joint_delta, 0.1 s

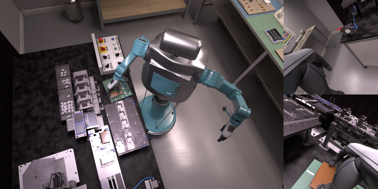R joints -46 11 21 128 17 -41 38, 233 -368 226, 19 24 -95, 79 -61 0, 35, tips 15 12 124, 15 80 125, 6 44 63. L joints -30 38 65 138 70 -91 -1, 265 465 464, 0 0 -100, -100 -1 0, 39, tips 15 -10 124, 15 -84 125, 6 -44 74. Torso joints 359. Base. Camera 798 84 1634, -42 -15 -89, -45 89 6

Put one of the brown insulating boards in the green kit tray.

R499504498485512522498485t500507499i501492499m500500500 L500500500500500500500501t499501500i500501500m500500500 B500500500
